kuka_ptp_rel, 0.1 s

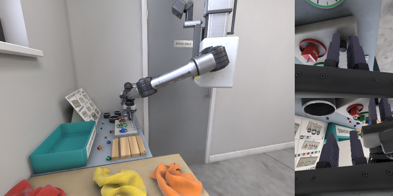R joints 60 17 -61 48 100 -68 -75, 668 -85 991, 0 71 -71, -100 0 0, 23. L joints 67 6 -96 59 73 -72 -30, 581 5 900, 1 1 -100, -100 -5 -1, 16. Torso joints 471. Base. Camera 219 973 1292, 21 -95 -22, -98 -22 -1

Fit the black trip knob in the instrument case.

L: GRIP(22.2)
